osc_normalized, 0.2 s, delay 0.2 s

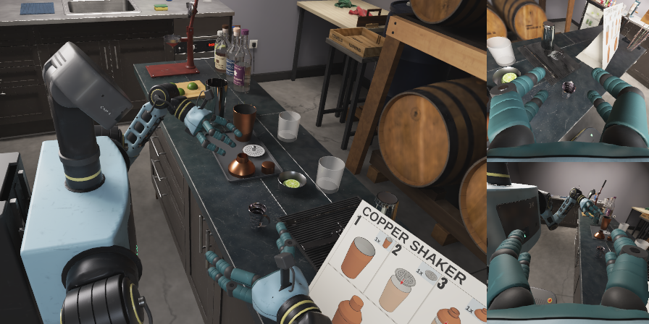R 305 -184 309, -19 98 -7, 98 19 10, 112, tips 19 -66 131, 19 66 131, -19 66 131, -19 -66 131. L 395 273 239, 69 -62 -38, -58 -79 22, 60, tips 19 39 131, 19 -38 131, -19 -38 131, -19 38 131. Base. Camera 131 -642 812, 26 79 -55, 96 -28 6

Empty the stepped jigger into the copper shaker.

[0.000, 0.000, 0.000, 0.000, 0.000, 0.000, -1.00, 0.000, 0.000, 0.000, 0.000, 0.000, 0.000, 0.000, 0.000, 0.000, 0.000, 0.000, 0.000, 0.089, -0.157, -0.188, 0.164, 0.058, -0.084, -0.17, 0.000, 0.000, 0.000, 0.000, 0.000, 0.000, 0.000, 0.000, 0.000, 0.000, 0.000, 0.000, 0.000, 0.000, 0.000]
